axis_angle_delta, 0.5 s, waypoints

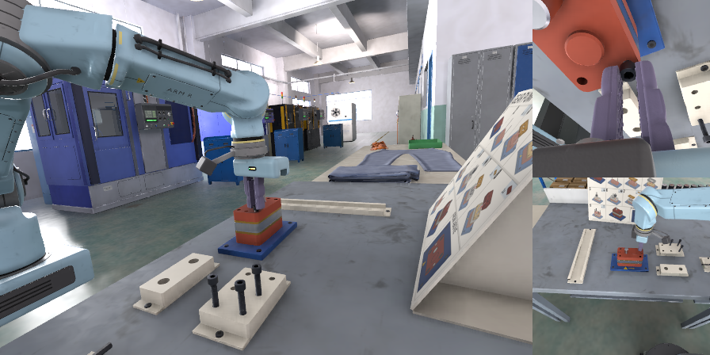R 280 -515 97, 0 0 -100, -21 -98 0, 11. Camera -171 -785 237, 87 46 -18, 45 -89 -8

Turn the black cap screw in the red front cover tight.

position: 0.4 -0.4 0.0; rotation: 0.00 0.00 -1.00 56.2; gripper: 0.0
